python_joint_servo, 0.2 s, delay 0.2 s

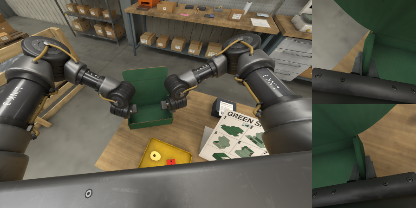R joints 91 13 -118 118 -70 -39 10, 495 -113 79, 47 3 -88, 6 -100 0, 9. L joints 93 8 -122 120 -73 -38 27, 481 122 79, 47 3 -88, 6 -100 0, 9. Torso joints 805. Base. Head -5 55. Camera 122 -5 650, 57 -5 -82, -9 -100 0
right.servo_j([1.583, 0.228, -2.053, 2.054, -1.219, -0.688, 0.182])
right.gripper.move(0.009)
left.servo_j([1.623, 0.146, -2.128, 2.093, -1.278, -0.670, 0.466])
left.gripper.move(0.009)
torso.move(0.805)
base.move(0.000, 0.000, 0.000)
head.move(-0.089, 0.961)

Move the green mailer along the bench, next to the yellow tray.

right.servo_j([1.586, 0.220, -2.057, 2.067, -1.234, -0.697, 0.210])
right.gripper.move(0.008)
left.servo_j([1.626, 0.139, -2.129, 2.104, -1.289, -0.669, 0.491])
left.gripper.move(0.007)
base.move(-0.009, 0.000, 0.000)
